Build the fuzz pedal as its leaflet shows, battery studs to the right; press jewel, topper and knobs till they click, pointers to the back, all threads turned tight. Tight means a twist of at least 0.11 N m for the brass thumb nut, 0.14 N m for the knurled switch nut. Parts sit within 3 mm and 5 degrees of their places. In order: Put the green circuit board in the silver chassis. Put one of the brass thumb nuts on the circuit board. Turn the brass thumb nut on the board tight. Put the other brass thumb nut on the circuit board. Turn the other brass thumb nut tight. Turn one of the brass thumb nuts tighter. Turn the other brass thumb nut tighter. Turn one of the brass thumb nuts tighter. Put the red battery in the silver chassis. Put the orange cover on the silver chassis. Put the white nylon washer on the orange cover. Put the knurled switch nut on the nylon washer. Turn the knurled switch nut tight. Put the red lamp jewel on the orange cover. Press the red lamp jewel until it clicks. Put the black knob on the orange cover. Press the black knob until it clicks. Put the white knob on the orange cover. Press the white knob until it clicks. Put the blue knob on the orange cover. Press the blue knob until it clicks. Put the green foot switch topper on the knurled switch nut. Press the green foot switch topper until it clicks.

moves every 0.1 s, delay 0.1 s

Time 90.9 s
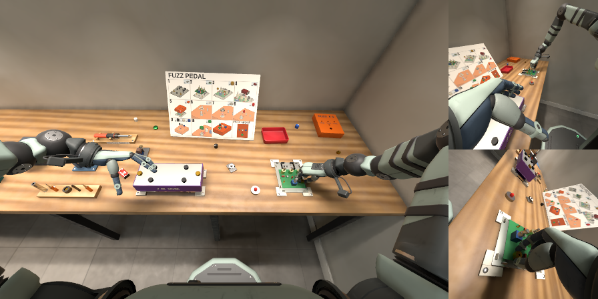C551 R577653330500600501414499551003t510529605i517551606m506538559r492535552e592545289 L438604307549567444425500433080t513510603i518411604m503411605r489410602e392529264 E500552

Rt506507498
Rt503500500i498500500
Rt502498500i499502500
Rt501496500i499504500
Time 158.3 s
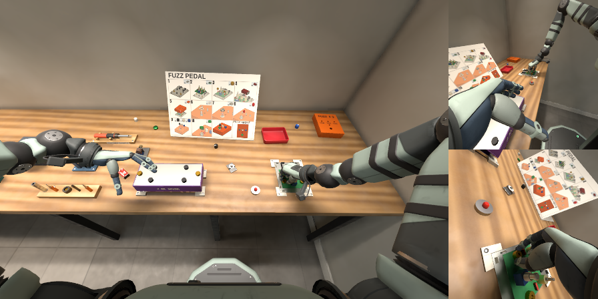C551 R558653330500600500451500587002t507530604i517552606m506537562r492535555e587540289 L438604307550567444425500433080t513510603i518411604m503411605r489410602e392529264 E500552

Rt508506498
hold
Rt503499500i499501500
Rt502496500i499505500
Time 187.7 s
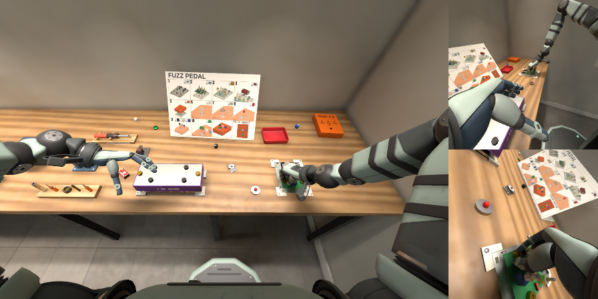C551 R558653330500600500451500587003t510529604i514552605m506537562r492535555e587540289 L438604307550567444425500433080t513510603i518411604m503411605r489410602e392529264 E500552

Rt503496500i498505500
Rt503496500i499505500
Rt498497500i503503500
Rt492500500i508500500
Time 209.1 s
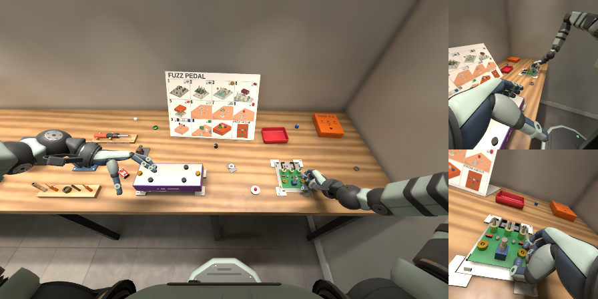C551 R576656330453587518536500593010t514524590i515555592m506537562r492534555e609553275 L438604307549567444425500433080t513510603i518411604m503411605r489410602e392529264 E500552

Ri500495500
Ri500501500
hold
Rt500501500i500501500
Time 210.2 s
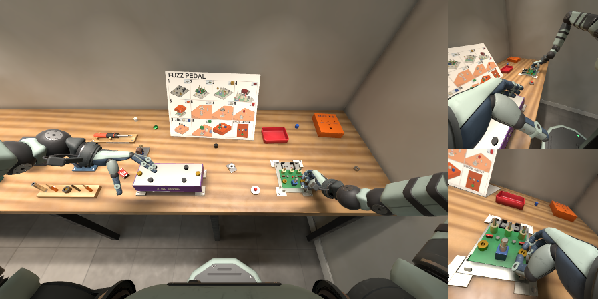C551 R575656330453587518536500593003t515529590i515554591m506537562r492534555e609553275 L438604307549567444425500433080t513510603i518411604m503411605r489410602e392529264 E500552

Rt502512493i503486492r500500498
Rt501507496i502491495m500500497r500500498
Rr500500498
Rm500500497r500500498
Ri501491496r500500498
hold
Rm500500498r500500498
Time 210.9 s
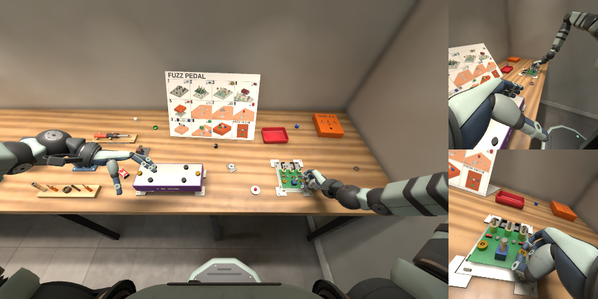C551 R576656330453587518536500593003t515529589i515554591m506537555r492534550e609553275 L438604307549567444425500433080t513510603i518411604m503411605r489410602e392529264 E500552

hold
Rm500500498r500501498
Rm500501498
Rt501508496i502490495
Rt501511495i502488494r500501499
Rt501513493i502486492
Rt501512494
Rt501508496i502490495r500501499
R500500499500503500500
R500500498500509500500t501510494i502488493
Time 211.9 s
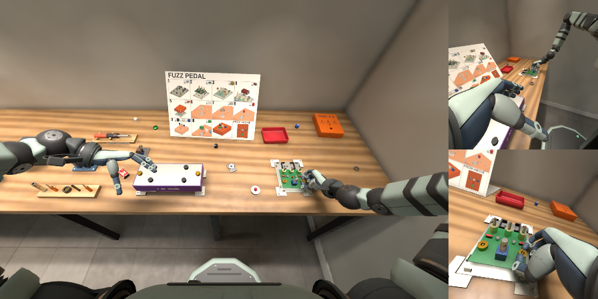C551 R575656330453587518536500593004t515529590i515554591m506538553r492536547e609553275 L438604307549567444425500433080t513510603i518411604m503411605r489410602e392529264 E500552

R500500498500513500500t502513493i503486492
R500500498500513500500t502510495i503488493
R500500498500513500500t503512494i503486492
R500499499501514500500t502511494
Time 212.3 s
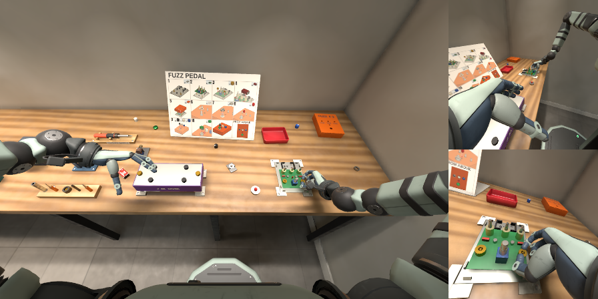C551 R576656330458587527554501584003t515530589i518553592m506538553r492537546e608553277 L438604307549567444425500433080t513510603i518411604m503411605r489410602e392529264 E500552

R499499499501514500500t501506497i498491495m500500499
R499500499500513500500t502509496i497490494e494501508
R500500499500513500500t503508497
R502501497499514500500t503509496
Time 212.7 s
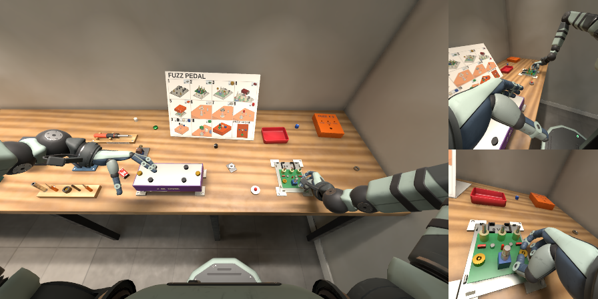C551 R575656331463586534568500573003t513530589i517552591m506538552r492537546e605553280 L438604307550567444425500433080t513510603i518411604m503411605r489410602e392529264 E500552

R502501496499514500500t503511495i501488493m500500501
R502501495500514499500t502512493i501487491
R502501496500511499500t503514491i501485489
Rt504516489i500483486
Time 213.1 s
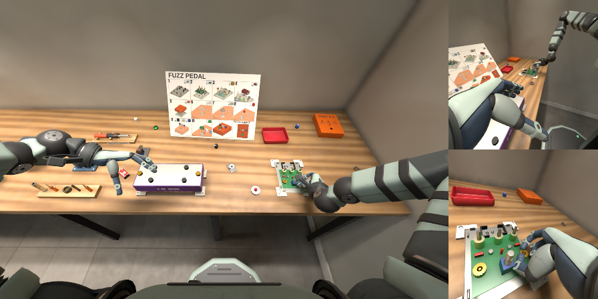C551 R575656331470586541581500559001t514531590i519552592m506538553r492537546e601554285 L438604307550567444425500433080t513510603i518411604m503411605r489410602e392529264 E500552

Rt505516488i500482485
hold
hold
R501500499500500500500
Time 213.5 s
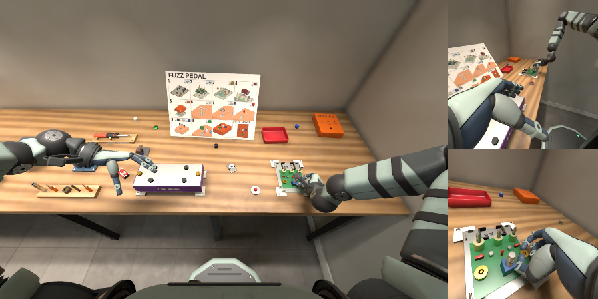C551 R575655331471586541582500558001t512532590i517552592m506538553r492537546e601554285 L438604307550567444425500433080t513510603i518411604m503411605r489410602e392529264 E500552

hold
R501500498
Rt508521487i504478485
R500499499500500500500
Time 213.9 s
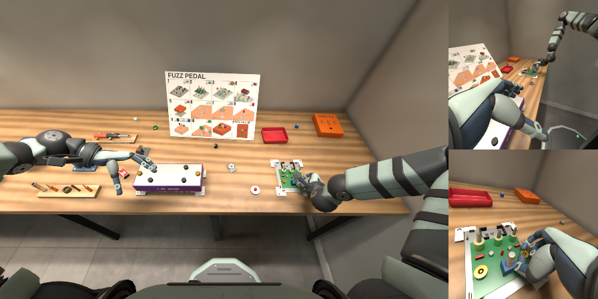C551 R574655331470586541581500558001t512531590i516552592m506538553r492537546e601554285 L438604307549567444425500433080t513510603i518411604m503411605r489410602e392529264 E500552

hold
hold
hold
Rt509521485i505479483
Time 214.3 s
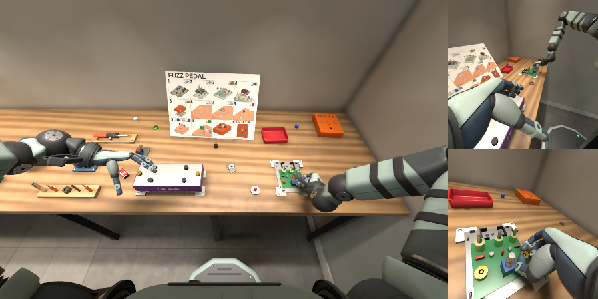C551 R574655331470586541581500559001t511531591i515552593m506538553r492537546e601553285 L438604307549567444425500433080t513510603i518411604m503411605r489410602e392529264 E500552

Rt505512494i502488493
Rt500499500i500499500
Ri500501500
hold
Rt500498500i500501500
Ri500501500
Rt500493500i499505499
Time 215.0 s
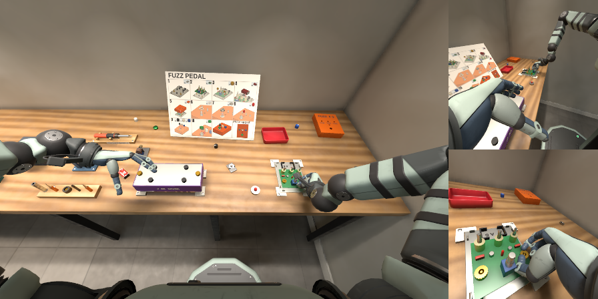C551 R574655331470586541581500559003t510531590i515554593m506538553r492537546e601553285 L438604307550567444425500433080t513510603i518411604m503411605r489410602e392529264 E500552

Rt502489501i499506499m500499504r500499504
Rt504489501i499505499m500498506r500498506
Rt505492500i500501499m500499506r500498506
Rt506494500i500498500m499500505r500499505
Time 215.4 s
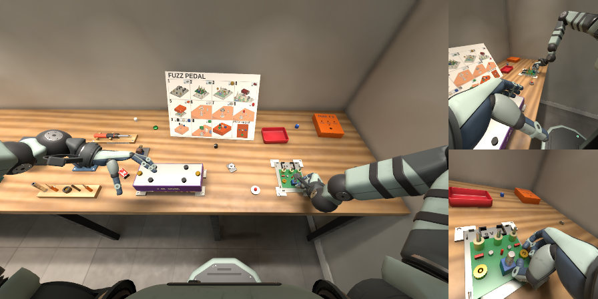C551 R575655331470586541581500559013t511522590i514559592m506536557r492535551e601554285 L438604307549567444425500433080t513510603i518411604m503411605r489410602e392529264 E500552

Rt506496500m499500504
Rt506497500i500498500r500500502
Rt505498500m500500501
Rt505499500
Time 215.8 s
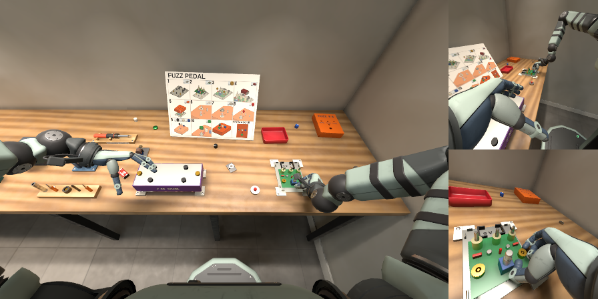C551 R575656331470586541581501559014t513520589i514557592m505536562r492534555e601554285 L438604307549567444425500433080t513510603i518411604m503411605r489410602e392529264 E500552

R499498500500501500500t502499501i500498499
R501497499500503500500t501504500i501494497m500500498r500500498
R502493498500503499500t501501501i500501500m500500501r500500501
R501490499500502499500
R501484499t501499501
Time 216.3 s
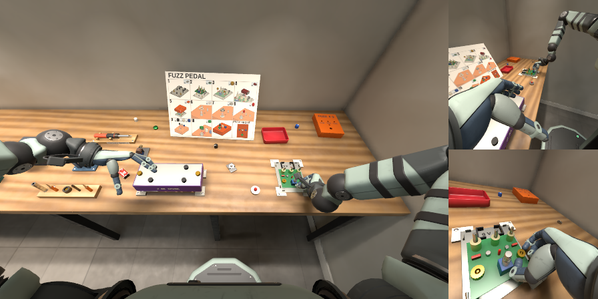C551 R575654330472587541582500557011t514522590i515556591m505536562r492534555e601552284 L438604307549567444425500433080t513510603i518411604m503411605r489410602e392529264 E500552

R500477499499499500500
R499474499498495499500
R498477500496489497500
R496481501495485496500
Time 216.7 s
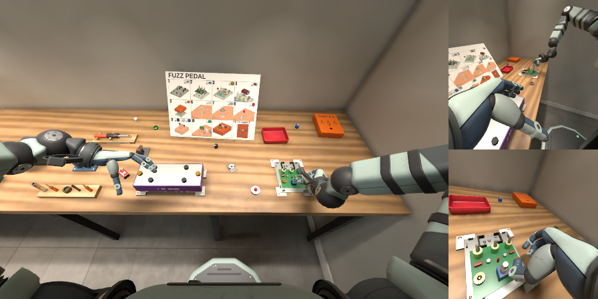C551 R575645330471588538579500561013t515521590i514558592m505536563r492534556e603544278 L438604307550567444425500433080t513510603i518411604m503411605r489410602e392529264 E500552

R495484501495483495500
R495487501495483495500
R495488501495484495500e504493488
R495491501496484494500e503495491
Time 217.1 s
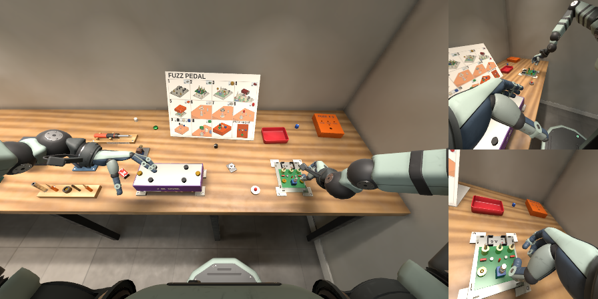C551 R572638331470593521560501580013t515521591i514558592m505536563r492534556e605539270 L438604307549567444425500433080t513510603i518411604m503411605r489410602e392529264 E500552

R494493501496483493500
R495495500496483494500
R495496500497484494500
R495498500498484493500
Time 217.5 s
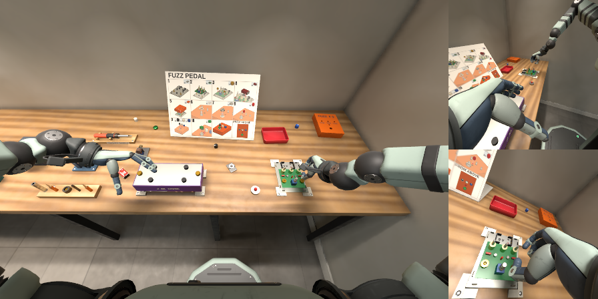C551 R571636331475596510540501591013t515521591i514558592m505536563r492534556e606537268 L438604307550567444425500433080t513510603i518411604m503411605r489410602e392529264 E500552

R494499500498483493500
R494500500498483493500
R494500500499483493500
R494499500499484493500
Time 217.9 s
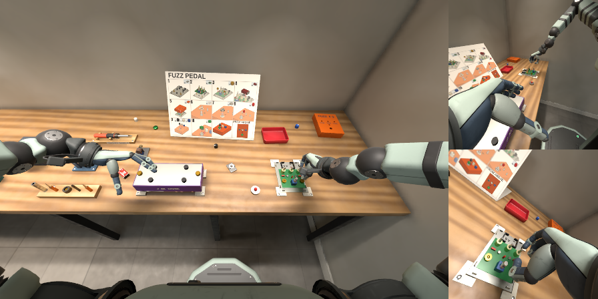C551 R568636331484599502516501599013t515521591i514558592m505536563r492534556e604536269 L438604307550567444425500433080t513510603i518411604m503411605r489410602e392529264 E500552

R494499500499484493500
R494499499500483493500
R494500499501483493500
R494500499501484493500
